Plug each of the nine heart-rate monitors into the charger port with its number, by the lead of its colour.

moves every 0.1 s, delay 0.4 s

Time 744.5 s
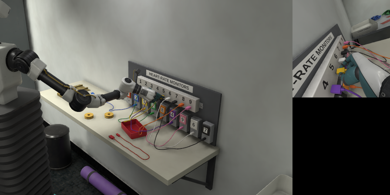C524 R525694691572546553558503419000t509541621i515567626m506545562r489543556l478542551e414677637

R499496505500495498500
R496496502500492497500
R496496502500493498500
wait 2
Rt507524489
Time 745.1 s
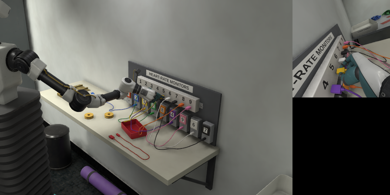C524 R525693691571546553559502419001t510541621i515567626m506545562r489543556l478542551e414677636

Rt506519492i506469488m500500502r500499501l500499501
Rt505504498i503483495m500499505r500499502l501498504
Rt503490502i501497499m500499507r500498505l501499505
Rt503487502i501501499m500499509r500498509l501499505
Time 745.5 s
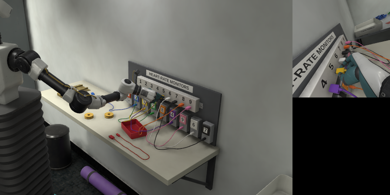C524 R524694690569545557563501422001t511540622i515567626m506545562r489543556l478542550e415675630

Rt502487502r500499508
Rt501493501m500500505r500500507
Rt500498500r500500505l500500502
Rt500501500i500497500
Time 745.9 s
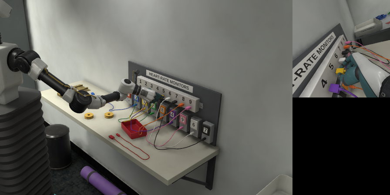C524 R524693691569545557563501422004t513536623i515566626m507544567r490542558l478540554e415675630

R499498500500499499500i500496500
R499499499
R499499499500498499500i501495499r501500500l500499501
R499499498500498500500
